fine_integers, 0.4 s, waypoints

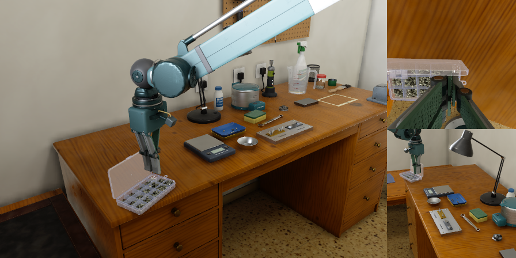R 1093 -253 817, 0 0 -100, -39 -92 0, 0. Camera 783 647 1345, 17 -90 -39, -98 -18 -3
109306,-25285,81721,30772,-6297,7,0

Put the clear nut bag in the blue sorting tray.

107299,-24466,82004,30901,-5258,471,4000
